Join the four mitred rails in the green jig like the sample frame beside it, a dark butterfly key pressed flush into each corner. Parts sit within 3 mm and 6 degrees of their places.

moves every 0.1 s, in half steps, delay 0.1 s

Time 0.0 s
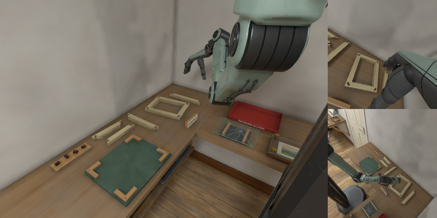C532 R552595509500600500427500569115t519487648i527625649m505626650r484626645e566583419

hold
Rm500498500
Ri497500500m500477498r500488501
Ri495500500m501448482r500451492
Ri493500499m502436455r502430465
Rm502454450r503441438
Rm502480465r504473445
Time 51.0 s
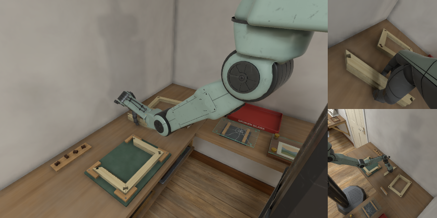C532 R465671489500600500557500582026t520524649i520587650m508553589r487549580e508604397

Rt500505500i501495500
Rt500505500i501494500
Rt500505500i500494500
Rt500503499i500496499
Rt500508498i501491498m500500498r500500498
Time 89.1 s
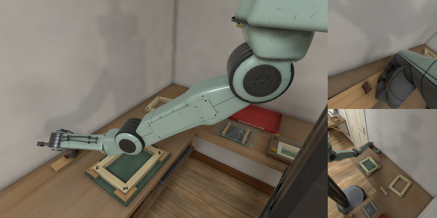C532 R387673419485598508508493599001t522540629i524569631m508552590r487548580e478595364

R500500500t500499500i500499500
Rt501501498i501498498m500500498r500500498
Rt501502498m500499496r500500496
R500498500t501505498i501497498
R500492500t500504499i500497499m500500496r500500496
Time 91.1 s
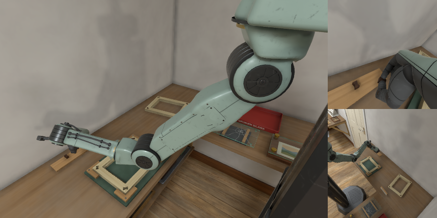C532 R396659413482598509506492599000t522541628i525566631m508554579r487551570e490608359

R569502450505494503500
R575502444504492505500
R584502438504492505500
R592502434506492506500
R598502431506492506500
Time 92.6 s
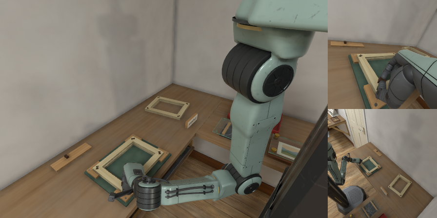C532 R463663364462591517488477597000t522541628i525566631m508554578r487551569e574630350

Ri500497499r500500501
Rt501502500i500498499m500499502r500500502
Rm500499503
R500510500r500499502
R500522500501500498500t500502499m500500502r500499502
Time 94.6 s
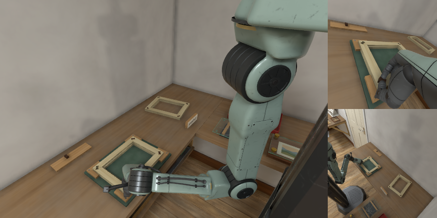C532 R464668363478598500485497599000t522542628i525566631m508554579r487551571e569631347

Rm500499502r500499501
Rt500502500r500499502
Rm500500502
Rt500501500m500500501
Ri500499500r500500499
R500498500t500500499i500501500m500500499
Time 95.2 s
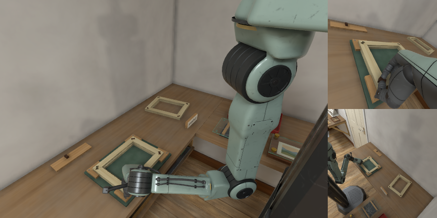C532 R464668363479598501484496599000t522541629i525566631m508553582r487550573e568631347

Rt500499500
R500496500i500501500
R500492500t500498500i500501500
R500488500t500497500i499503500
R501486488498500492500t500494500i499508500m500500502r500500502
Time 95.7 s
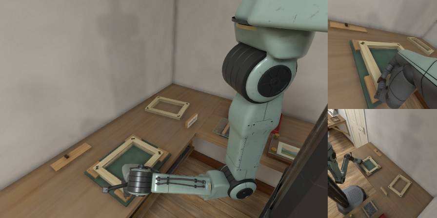C532 R464667363479598501484496599001t522540629i525568631m508553581r487550572e568631347

R503484478497500483500t500491500i499511499m500499504r500499505
R502492472497500476500t500492501i499510499m500500506r500499506
R501502469497500476500t500496500m500500506r500499505
R502502479498500484500t500499500r500500503
R502500494t500501500m500500503r500500502
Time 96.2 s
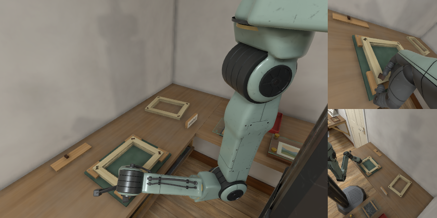C532 R465664358494600498484501599017t522530629i523581630m508552587r487548578e559632346

hold
R502500501498500499500
hold
hold
R499504502500498500500
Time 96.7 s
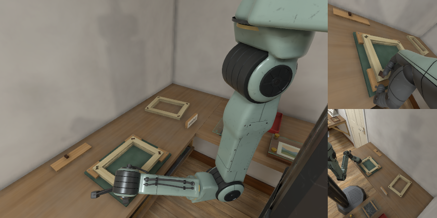C532 R465664357497600498484502599017t522531629i523581630m508552590r487548579e557632345

R499506504
R501508503
R500510500501500498500
R500514500
R500516500498500499500i499501502
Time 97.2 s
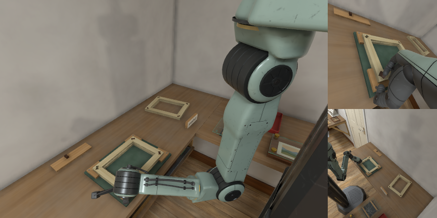C532 R465665357497600498484501599016t522531629i523580629m508552590r487548579e557632345

R501520498
R499522497i499502504
R499524497i499503505
hold
Ri499504506
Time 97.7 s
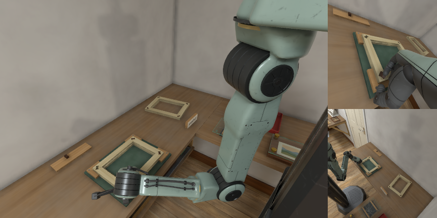C532 R465666358496600500484500599015t522532629i524579627m508552590r487548579e558632345

Ri498504507
R499522497i498505507
R499518497i498505508
R499514497i498506507
R499512497
R498510499i498507505
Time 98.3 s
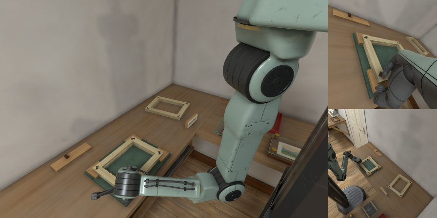C532 R465665358496600500484500599015t522532629i523579631m508552590r487548579e557632345

R498510499
R496512499
R494512501i499506503
R493512500i499506502
hold
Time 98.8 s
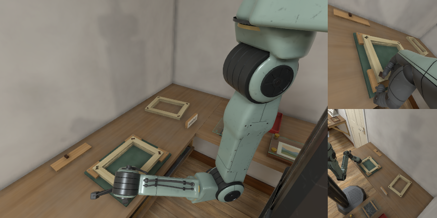C532 R465665357496600499484500599016t522532629i523580632m508552590r487548579e557632345

R493512500
R493512500i499505502
hold
Ri499505502
Ri499505502
hold
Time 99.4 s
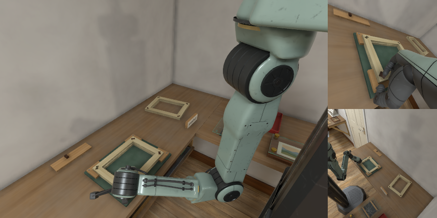C532 R465665357496600499484501599017t522531629i523582631m508552590r487548579e556632345

R497506501i499504502
R502502501
R505500503i499503501
R508502503
R507506500i500500499
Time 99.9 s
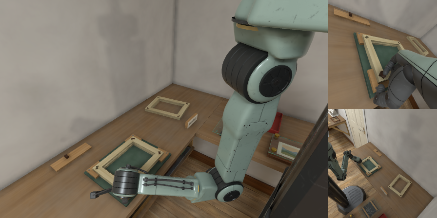C532 R465665357497600498484501599018t522531629i522585632m508552590r487548579e557632345

R504510501i500499500
R504510501i500499500
R506508502i500499501
R506508502
R506508502
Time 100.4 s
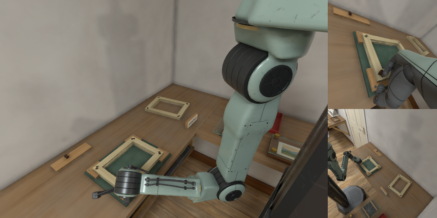C532 R466665357497600498483501599016t522531629i523581630m508552590r487548579e558632346

hold
hold
R502504501i499503502
R500500500
R497498501
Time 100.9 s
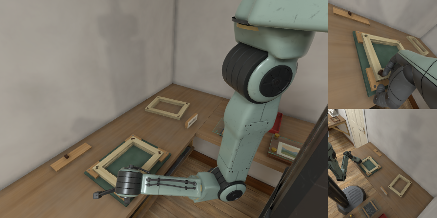C532 R467665357497600498483501599016t522532629i523580630m508552590r487548579e559632346

R497496501
R498492499
R499488502
R505488511504504508500i500499499
R513492520509508515500
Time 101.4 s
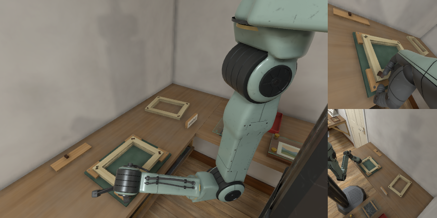C532 R466663358497600498484502599017t522532629i522583632m508552590r487548579e558632345

R515494522510508518500
R514494519508508517500i500499500
R507496512505504511500
R501498503502502504500
hold
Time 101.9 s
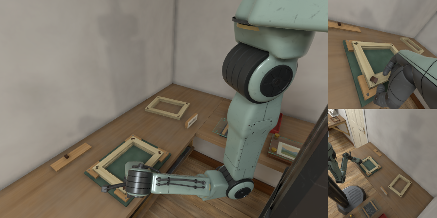C532 R469661363483598505490493599016t522531629i523581631m508552590r487548579e566631347

R500502500
R501502503500498500500
R498500503496486502500
R497500505492470504500
R497502508488456507500
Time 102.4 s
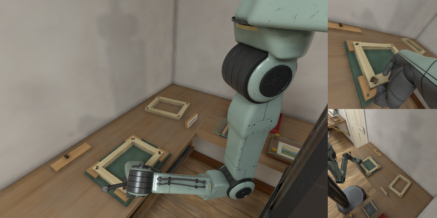C532 R468662363482598504486494599016t522531629i523581631m508552590r487548579e568631347

R496500507490460508500
R498498503497480505500
R500498500501494503500
hold
hold
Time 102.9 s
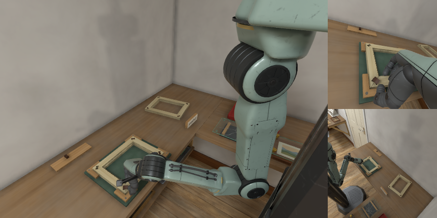C532 R467661364479598493462499592016t522531629i523581631m508552590r487548579e578629346

R467502517496486502500
R433504532492470504500
R435504534489462505500
R455504525488456507500
R472502517489454509500
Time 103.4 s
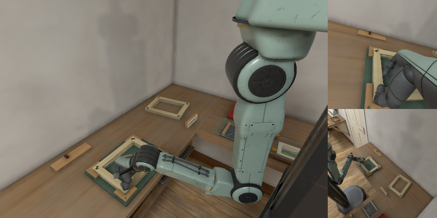C532 R457662368479596484445502583016t522531629i523581631m508552590r487548579e571630342

R488500511489452509500
R497502508489452509500
R504504505488450511500
R510504499486448510500
R517504497487446508500
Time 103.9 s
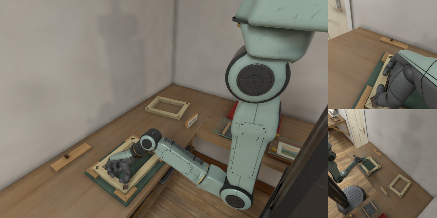C532 R454663370484592464413504549016t522531629i523581631m508552590r487548579e564631339

R523504494486442510500
R526504493485442509500
R526504493486444507500
R519502493489456505500
R512502496493472503500
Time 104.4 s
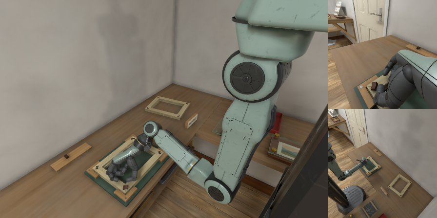C532 R460664368499585448400498498016t522531629i523581631m508552590r487548579e553632345

R507500497496486499500
hold
hold
R500502500500500500500
hold
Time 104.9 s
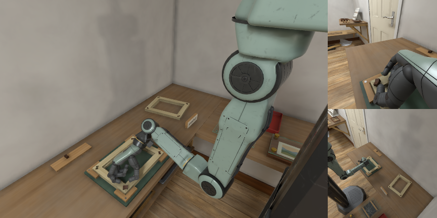C532 R462664367505584445401496485016t522531629i523581631m508552590r487548579e550632349

hold
R501506491
R503514481498500499500
R504516479496500499500
R503514485496500499500
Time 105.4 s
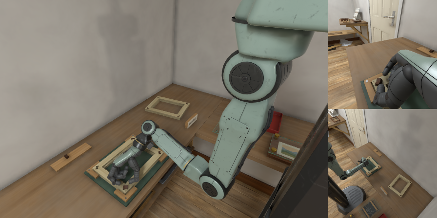C532 R463665365506583445401497485016t522531629i523581631m508552590r487548579e551632348

R503512492
R501508498
R500504500
R500504500
hold
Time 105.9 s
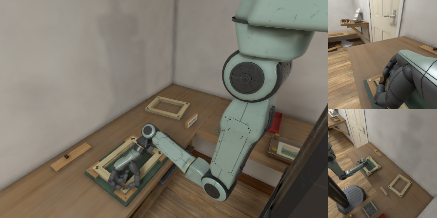C532 R463668363506582443401496485016t523532629i523581631m508552590r487548579e552632347

hold
Rt499502500i500497499
R500502500t499504500i501494500
Rt499504500
Rt499504500i500495500
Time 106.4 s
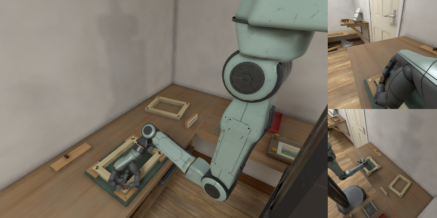C532 R463668363506582444401497485013t523533629i523578630m508552590r487548579e552632347

Ri500495500
Ri501495500
Rt499502500i500499500
Rt500500499i501498499m500500499
R500502500498500499500t500502499i501496498m500500496r500500497
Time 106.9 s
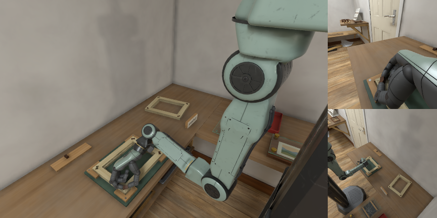C532 R463668363506582444401496485007t523536629i524573631m508552590r487548579e552632347

Rr500500496
R500500500t500504499i500495498m500500496
R501494498t500504499m500500496r500500497
R501486498t500503499i500496498m500500496r500500497
R500480500t500502500i500497499m500500496r500500497
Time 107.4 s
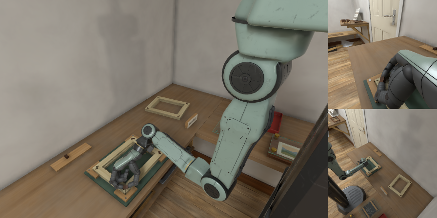C532 R463667363506582443401497485006t523537628i524572631m508553584r487548575e552632347

R500480500r500501498
R500488500m500500499
Rt500502499m500500501
hold
hold
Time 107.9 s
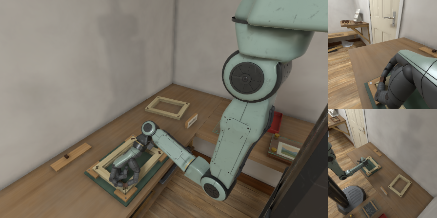C532 R463664363506582443401497485007t523537629i524572631m508553581r487549572e552632347

R496498502511502502500
R492496504523502505500
R491496503530500505500
R489496502533502505500
R488496504534502506500
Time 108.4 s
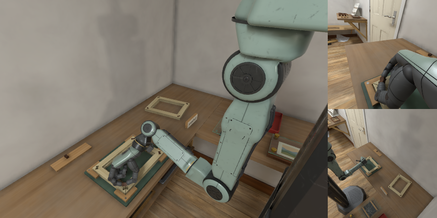C532 R462663364504589455401496485007t523537629i524572631m508553581r487549572e554632345

R489498505533502508500
R488498504533502508500
R488500504534502506500
R488502504536502507500
R489502502536502507500
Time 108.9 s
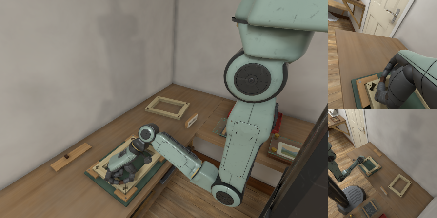C532 R458663367498599487401496486007t523537629i524572631m508553581r487549572e560632341

R491504503534502506500
R489504505534502506500
R488506504534502506500
R488506504533502508500
R491506503531500508500
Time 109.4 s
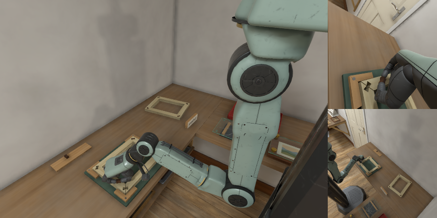C532 R454664369492598520401495486007t523537629i524572631m508553581r487549572e567631340

R492504502526500505500
R497504501515500503500
Rr500500501
hold
Rm500500501
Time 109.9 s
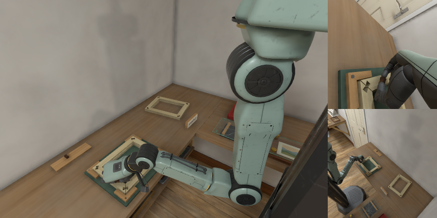C532 R453665371488592538401494485007t523537629i524572631m508553581r487549572e571630341

hold
R500502500
R500506500
R500506500
hold
hold
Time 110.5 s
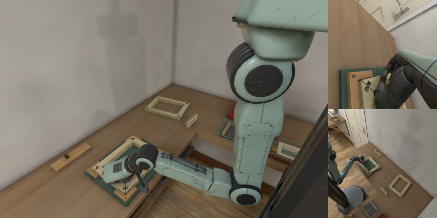C532 R453666371488592538401494485007t523537629i524572631m508553582r487549573e571630341

Ri500498499
Rt500501500i500499500
Rt500499500i500501500
hold
Rt500499500
Rt500498500i500501500
Rt500496500i499503499
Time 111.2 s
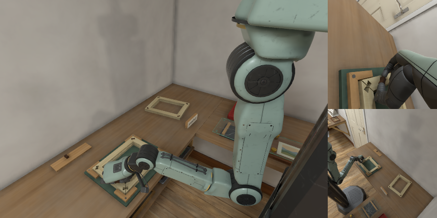C532 R453666371488592538401494485009t523535629i524573631m508553582r487549573e571630341

Rt500493500i499508499m500500502r500500502
Rt500496500m500500505r500499504
Rt500499500m500500505r500499505
Rt500502500i500501500m500500504r500499504
R500492500m500500503
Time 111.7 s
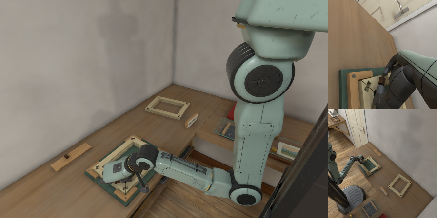C532 R453666371488592538401494485018t522530629i523581630m508552587r487548578e571630341

R497484501498500499500
R489476505491498489500r500500501
R483474511480496480500
R477484513478496478500
R475498512481500482500
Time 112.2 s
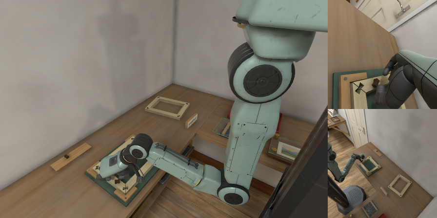C532 R451661372496596529401501484016t522531629i523581630m508552589r487548579e562631343

R476502511481502485500
R476504511481502485500
R471512515479502484500
R466522518478502483500
R476526515483502489500
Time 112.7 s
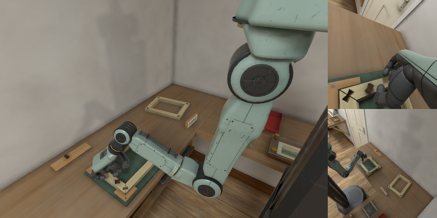C532 R444664374512599510402514483016t522531629i523581630m508552589r487548580e543631349

R489524509489502498500
R501514503494500501500
R509506501
R508504503
R505502503
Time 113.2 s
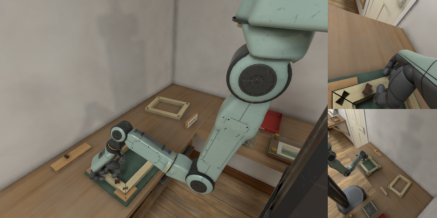C532 R443668376515599502403515482016t522531629i523581630m508552589r487548580e538630352

R506500502
R507500500
hold
hold
R501500503
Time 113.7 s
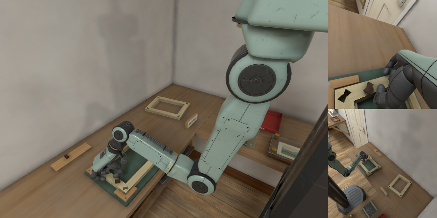C532 R444668376515599503403515482017t522531629i523582631m508552589r487548580e539630351

Ri500498500
hold
R502500501i500498499
hold
Rt500499500i500499499
R500494500
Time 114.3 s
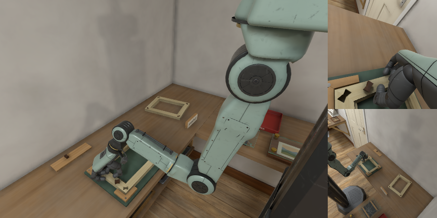C532 R443668376515599503403515482017t522531629i523582631m508552589r487548580e539630351

R497486498501502503500
R502478497498516506500
R511476495500532507500
R518480495501548510500i500501500
R523486494499560512500
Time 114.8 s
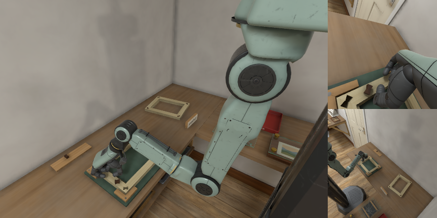C532 R444664375511599500401511500017t522531629i523581630m508552589r487548580e542631350

R526492493499564512500
R523494494501562510500
R522496493501560510500
R522498493499560512500
R522498493499558512500
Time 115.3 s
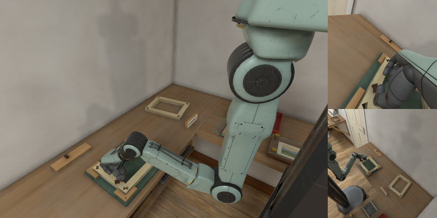C532 R451662373499600497417501556018t522531629i523582630m508552589r487548580e557632344

R522498493501558510500
R522500493499558509500
R520500492499558509500
R520500492499560509500
R518500490499556509500
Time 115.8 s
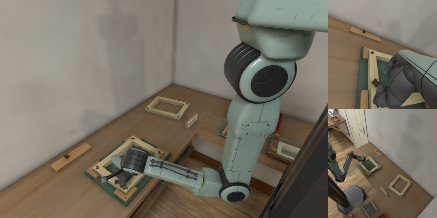C532 R456661372487599501460494591018t522531629i523582630m508552589r487548580e562631344

R512502493500542507500
R508502496501526503500
R504502498498512499500
hold
hold
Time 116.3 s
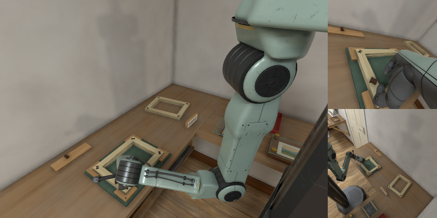C532 R459661370483598505488493599018t522531629i523582630m508552589r487548580e559632345

R481508500500504500500t500502500i500498500
R467518500500508500500t500505500i501495500
R476522501
R490522501i501495500
R500518500
